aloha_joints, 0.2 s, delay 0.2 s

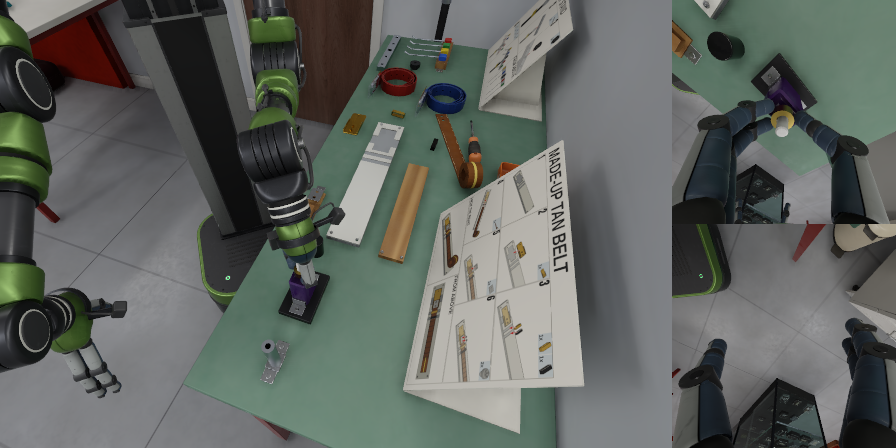R joints 2 47 29 -2 -116 -2, 635 -246 906, 0 0 -100, 100 0 0, 126, tips 0 -75 146, 12 74 147, -12 74 147. L joints -13 20 86 -12 -70 -161, 637 112 969, -4 0 -100, 100 9 -4, 21, tips 0 20 145, 12 -19 146, -12 -18 146. Torso joints 736. Base. Camera 957 72 1507, -58 20 -79, 33 94 -1
[-0.228, 0.352, 1.494, -0.204, -1.215, -2.819, 0.17, 0.000, 0.020, 0.145, 0.012, -0.019, 0.146, -0.012, -0.018, 0.146, 0.039, 0.821, 0.505, -0.028, -2.023, -0.043, 1.00, 0.000, -0.075, 0.146, 0.012, 0.074, 0.147, -0.012, 0.074, 0.147, 0.736, 0.000, 0.000, 0.000]

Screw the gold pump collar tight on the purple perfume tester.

[-0.295, 0.454, 1.338, -0.614, -1.557, -1.954, 0.21, 0.000, 0.023, 0.145, 0.012, -0.021, 0.146, -0.012, -0.022, 0.146, 0.039, 0.823, 0.502, -0.028, -2.022, -0.042, 1.00, 0.000, -0.075, 0.146, 0.012, 0.074, 0.147, -0.012, 0.074, 0.147, 0.736, 0.000, 0.000, 0.000]
